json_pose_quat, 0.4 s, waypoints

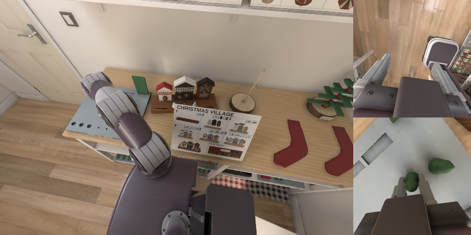R 411 -565 64, -18 -32 -93, -87 49 0, 30. L 301 453 208, 0 0 -100, 0 -100 0, 94. Base. Head -80 59. Camera -46 -67 833, 9 -51 -86, -98 -17 0
{"right": {"position": [0.411, -0.565, 0.064], "rotation": [0.161, 0.496, -0.848, 0.094], "gripper": 0.030}, "left": {"position": [0.301, 0.453, 0.208], "rotation": [0.000, 1.000, 0.000, -0.001], "gripper": 0.094}, "base": [0.000, 0.000, 0.000], "head": [-1.396, 1.029]}

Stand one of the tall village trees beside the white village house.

{"right": {"position": [0.410, -0.564, 0.080], "rotation": [0.167, 0.495, -0.847, 0.096], "gripper": 0.027}, "left": {"position": [0.300, 0.454, 0.208]}}
